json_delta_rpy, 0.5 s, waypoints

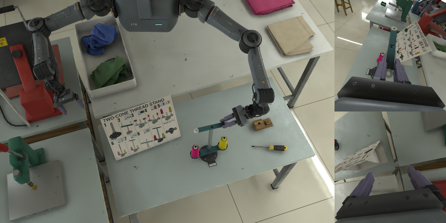R 484 -388 343, 17 28 -94, 27 -94 -23, 94. L 541 415 336, 20 -83 -52, -94 -32 15, 23. Base. Camera 1384 242 1899, -50 -7 -86, -6 100 -4

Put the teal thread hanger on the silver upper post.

{"right": {"position": {"x": 0.5, "y": -0.2, "z": 0.3}}, "left": {"position": {"x": 8.3, "y": -8.0, "z": 1.9}, "rotation": {"roll": 3.3, "pitch": -1.7, "yaw": -0.2}, "grip": 0.00}}
